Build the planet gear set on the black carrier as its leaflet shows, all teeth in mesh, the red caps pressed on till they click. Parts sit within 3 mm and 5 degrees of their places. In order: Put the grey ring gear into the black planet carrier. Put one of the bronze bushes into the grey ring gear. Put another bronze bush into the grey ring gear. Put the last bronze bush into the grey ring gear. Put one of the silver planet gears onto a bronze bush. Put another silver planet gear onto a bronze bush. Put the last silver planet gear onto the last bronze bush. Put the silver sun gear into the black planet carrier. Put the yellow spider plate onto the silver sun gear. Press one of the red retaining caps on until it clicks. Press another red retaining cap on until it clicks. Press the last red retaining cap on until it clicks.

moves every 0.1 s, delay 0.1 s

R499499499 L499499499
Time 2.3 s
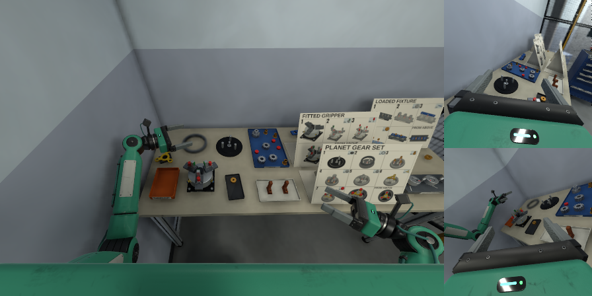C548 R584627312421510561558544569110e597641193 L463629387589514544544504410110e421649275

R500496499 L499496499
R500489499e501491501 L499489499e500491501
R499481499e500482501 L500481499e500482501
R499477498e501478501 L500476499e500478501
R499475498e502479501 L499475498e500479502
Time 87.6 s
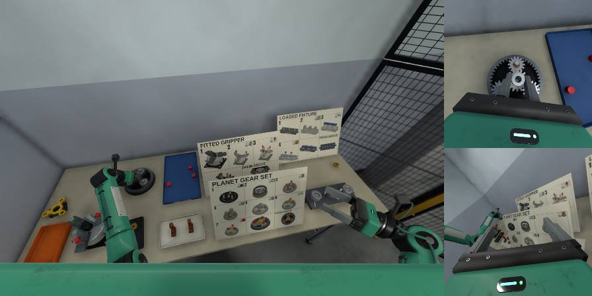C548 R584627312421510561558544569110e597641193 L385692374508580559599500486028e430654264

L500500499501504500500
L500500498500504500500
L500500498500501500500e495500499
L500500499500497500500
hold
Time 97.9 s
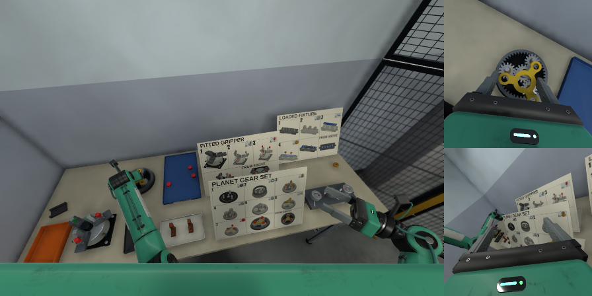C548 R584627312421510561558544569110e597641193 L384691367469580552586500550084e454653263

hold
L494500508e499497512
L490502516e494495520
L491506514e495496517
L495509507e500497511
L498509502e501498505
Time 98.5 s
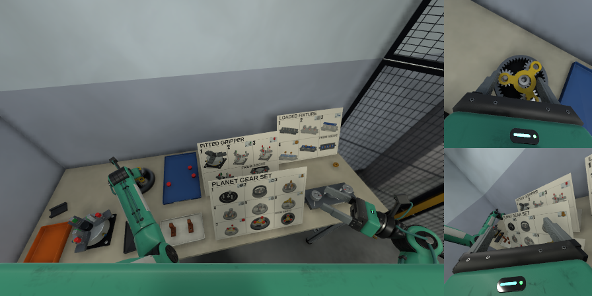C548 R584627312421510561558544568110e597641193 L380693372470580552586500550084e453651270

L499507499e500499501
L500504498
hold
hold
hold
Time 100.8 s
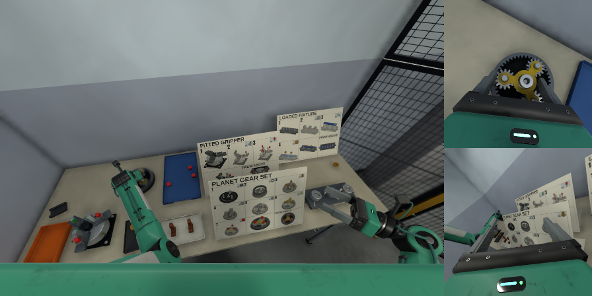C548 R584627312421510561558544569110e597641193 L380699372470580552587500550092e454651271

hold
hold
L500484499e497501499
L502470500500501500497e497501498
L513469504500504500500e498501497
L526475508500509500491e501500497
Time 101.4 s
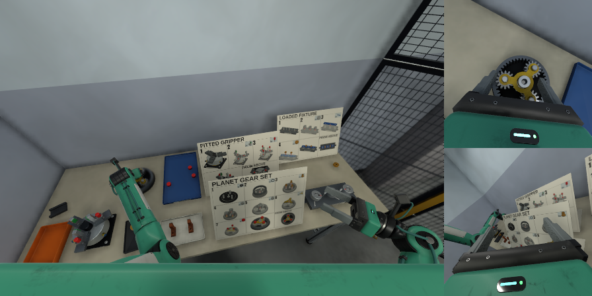C548 R584627312421510561558544569110e597641193 L381691373470580553587500549089e453651270

L535487512500514500500e503501496
L539500514500517500493e501502496
L540507514499518500500e499502496
L540507514500519499494e497501497
L539507513500519499500e496501498
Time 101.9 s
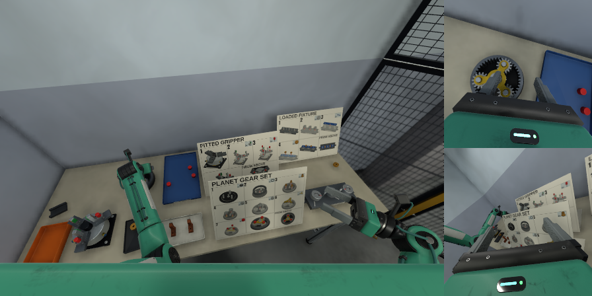C548 R583627312421510561558544569110e597641193 L404688381489580559598500519069e454652268

L540507512500518500493e496501500
L540507512500518500500
L539507513500519500493
L540507513500519499500
L539506512500518499494
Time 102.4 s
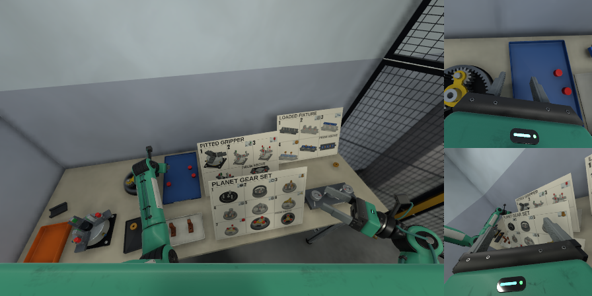C548 R583627312421510561558544569110e597641193 L426693388510580559599500483055e452652269

L539506512500519500500e493497510
L540506511500519500493e492497512
L540507511500518499500
L537507511500517500497
L530511508500514500500
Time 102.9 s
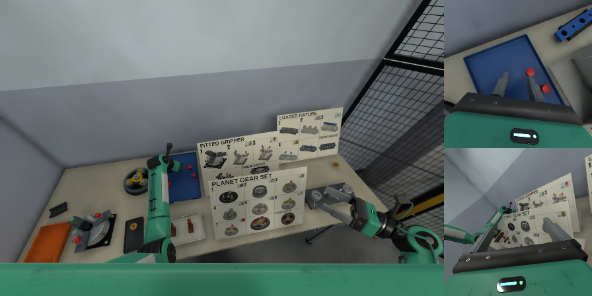C548 R583627312421510561558544569110e597641193 L447696394528580553589500454039e450650276

L520514505500509499500
L510510502500505499500
hold
hold
hold
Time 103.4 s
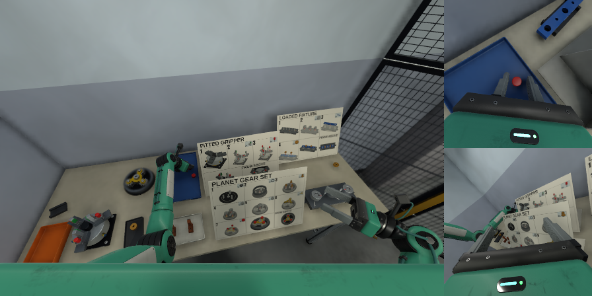C548 R583627312421510561558544569110e597641193 L454701397534580549582500443039e449649278

L499506499500500500494
L499512499
L499513499
L499510499
L499506498
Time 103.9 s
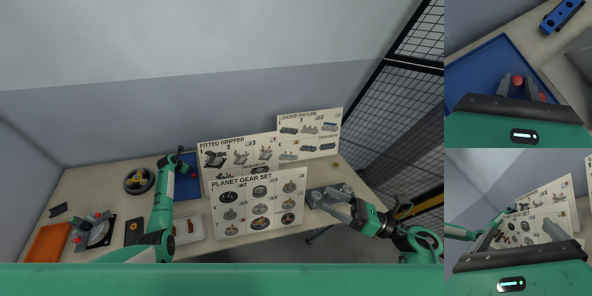C548 R583627312421510561558544569110e597641193 L454706396534580549582500443033e449648279

hold
hold
L500499499500500500467
hold
hold
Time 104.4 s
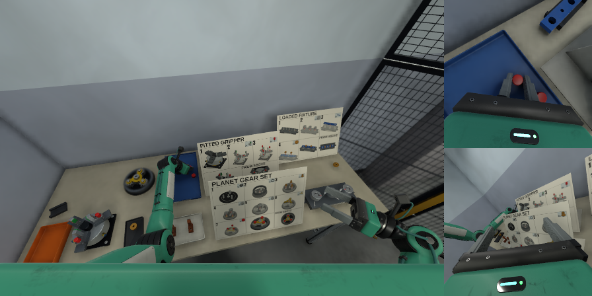C548 R583627312421510561558544569110e597641193 L454707396534580549582500443023e449648279

hold
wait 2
L492496496500499500500
L483493492500498500500
L471490487500497500500
L461487483500496500500e485507485
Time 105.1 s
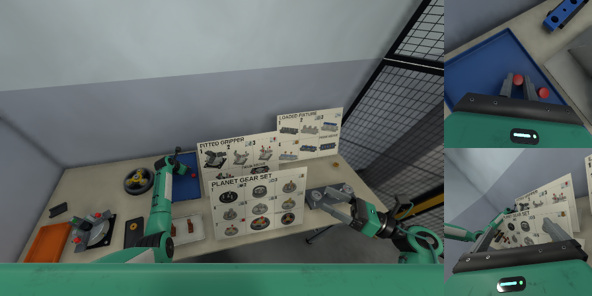C548 R583627312421510561558544569110e596641193 L448704393532581550584500445023e447650276

L456485481500495500500e483508483
L457485481501495500500e484506484
L456485481500495500500e484505486
L455485480500495499500
L455485480500495500500
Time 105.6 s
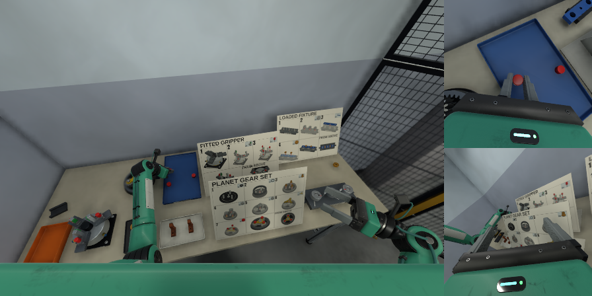C548 R583627312421510561558544569110e597641193 L421696382527580553589500454023e438654267

L456485480500495500500
L456485480500495500500
L456485480500495500500
L455484480500495500500
L455485480500495500500e478500491
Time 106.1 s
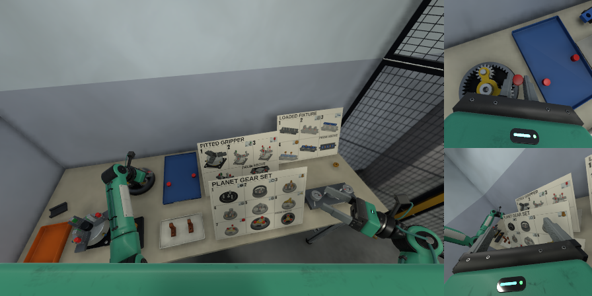C548 R584627312421510561558544569110e597641193 L399688373522580555593500462023e429655261

L456485480500495500500e477499491
L456486480500495500500
L458494481500495500500
L462504483500496500500
L475514489
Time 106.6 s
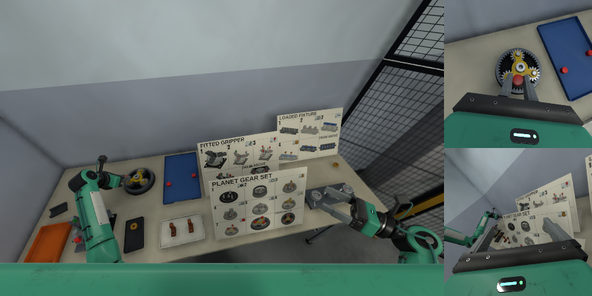C548 R584627312421510561558544569110e597641193 L376684363517580557596500471023e418654257

L490521495
L497514498
hold
hold
hold
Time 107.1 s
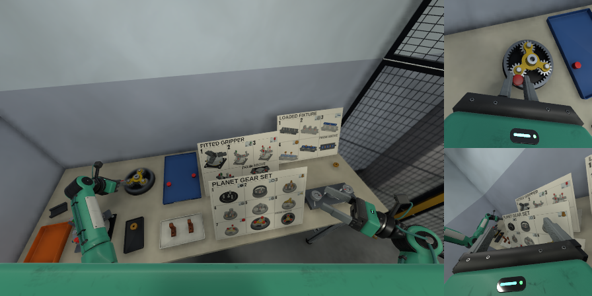C548 R584627312421510561558544569110e597641193 L373690362517580557596500471023e418654256

L500500499
hold
L501500503
L504500510
L505501515
L504503515
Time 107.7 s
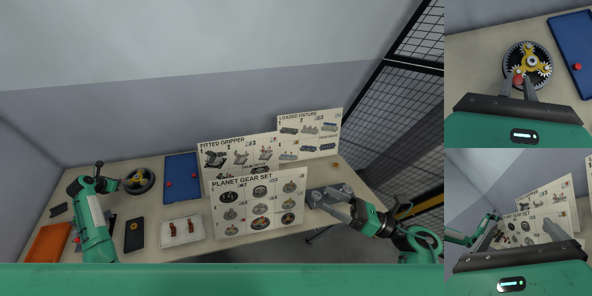C548 R584627312421510561558544569110e597641193 L374691365517580557596500471023e418654259

L503504510
L501505504
L500507499
L500506498
L500505499
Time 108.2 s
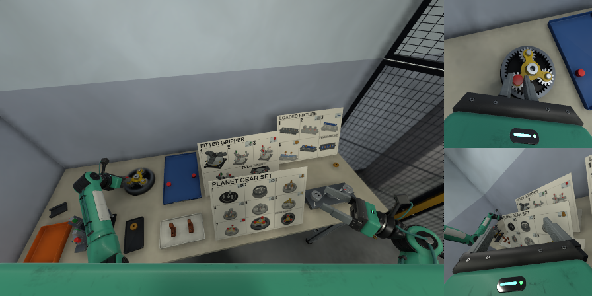C548 R584627312421510561558543569110e597641193 L375695369517580557596500471023e418653261

hold
hold
hold
hold
L499502499
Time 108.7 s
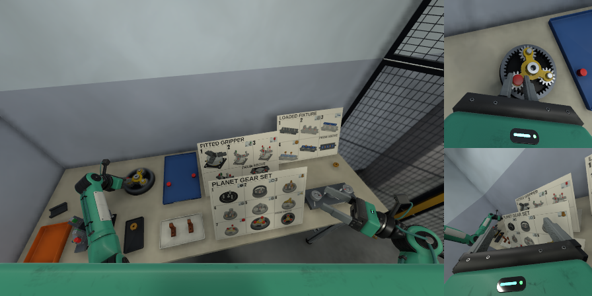C548 R584627312421510561558544569110e597641193 L375696369517580557596500471023e418653261

L499506499
L499507499
L499509498
hold
hold
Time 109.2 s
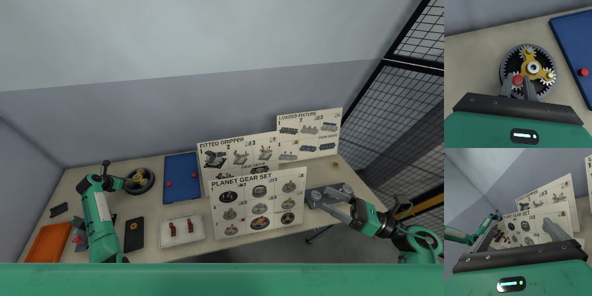C548 R583628312421510561558544569110e596641194 L375697369517579558596500471023e418653262

hold
L499503498
L499498498
hold
L499497498
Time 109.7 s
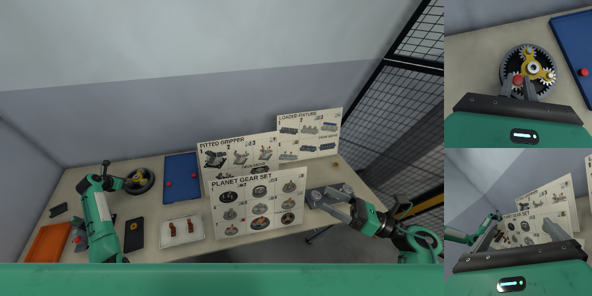C548 R584627312421510561558544569110e597641193 L375696368517580557596500471023e419653261

hold
hold
L500499499
hold
hold
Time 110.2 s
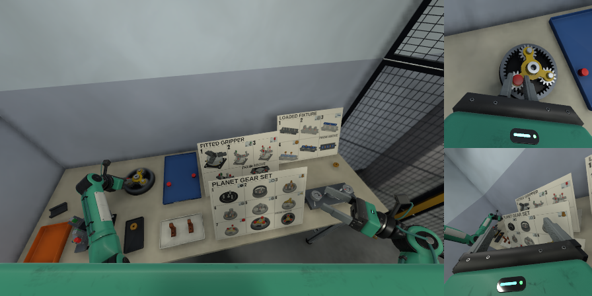C548 R584627312421510561558544569110e597641193 L375697369517580557596500471023e419653262

hold
L500499498500500500510
L499498498500500500509
L499497499
hold
hold
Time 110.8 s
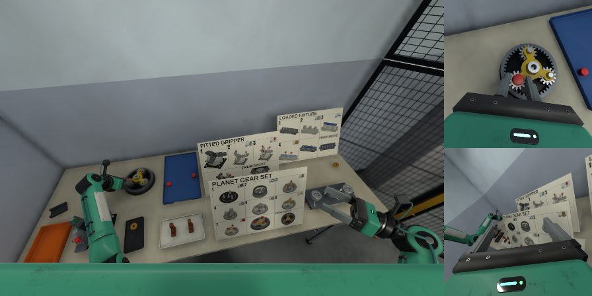C548 R584627312421510561558544569110e597641193 L375696369517580557596500471032e419653262

L500499499
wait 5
L501499499
hold
hold
L502486500
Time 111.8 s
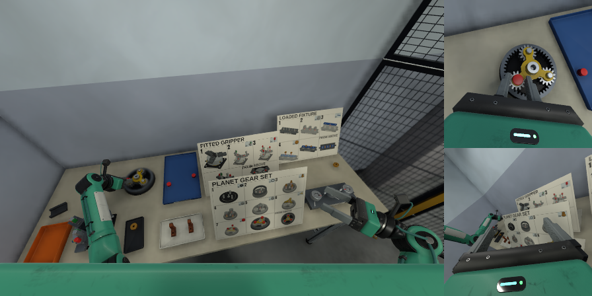C548 R584627312421510561558544569110e597641193 L375696369517580557596500471032e419653261

L507475500
L522477499500505500500
L538485499499510500503
L546495500499512500500
L549503500500513500503
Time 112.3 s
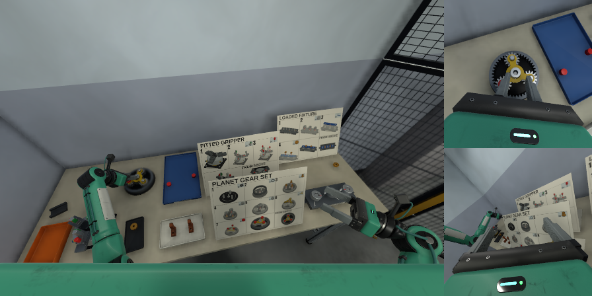C548 R584627312421510561558544569110e597641193 L393687369525581553591500458036e423654260

L549507500500514500500
L548506500499515500500e508502497
L548507499499514500500e508502498
L547508499500514500503e510501499
L544511499500513500500
